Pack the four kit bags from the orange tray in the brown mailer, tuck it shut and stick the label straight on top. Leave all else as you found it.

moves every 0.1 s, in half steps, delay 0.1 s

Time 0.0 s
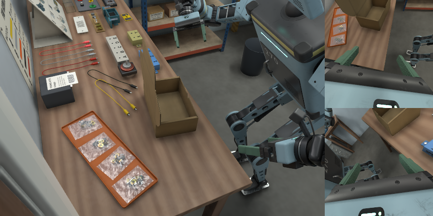C547 R536653491516558420405531504110e575663578 L566643350453568557588527540110e658645317

hold
R500496500e501490504 L500496500
R500484500e503472510 L500484500e502482498
R500468500e502452512 L500468500e504464499
R500456500500500502500e502440512 L500454500500500502500e504452499
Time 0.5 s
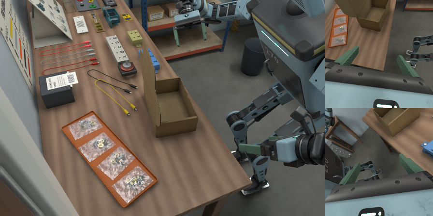C547 R536649491515558420405531504110e576657580 L566639350453568557587527540110e658641316

R500446500e500436512 L500446500e504444497
R500444500e499438510 L500446500e503442496
R500448500e499442508 L500448500e502444498
R500456500e503448506 L500456500e504452501
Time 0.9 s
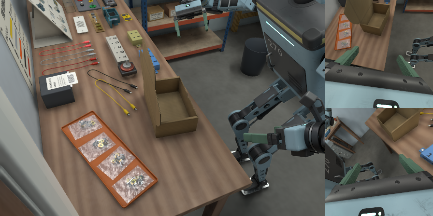C547 R536637491515558420405530504110e575643582 L566627350453567557587528540110e659628316

R500460500e505452505 L500460500e504456501
R500460500e505450505 L500458500e504454501
R500458500e503448504 L500456498e504450501
R500460500e506450503 L500462500e506452501
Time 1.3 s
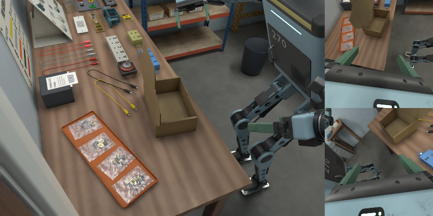C547 R536628491515558420405530504110e576632583 L566618350453568557587527540110e659618316

R500464500e508450503 L500464500e508454503
R500474500e512452504 L500474500e507458505
R500490500500500498500e509468505 L500492500500500498500e506474503
R500500500e503486504
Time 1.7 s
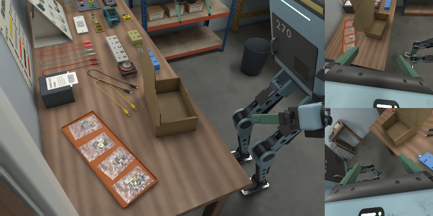C547 R536623491515558420405530504110e578623584 L566612350453568557587527540110e661609316

R500504500 L498504500
hold
hold
hold
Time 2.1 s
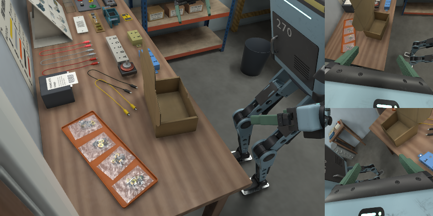C547 R536623491516558420405531504110e578623584 L566613350453568557588527540110e661609316

E498509
E493528
E489545
E489547
hold
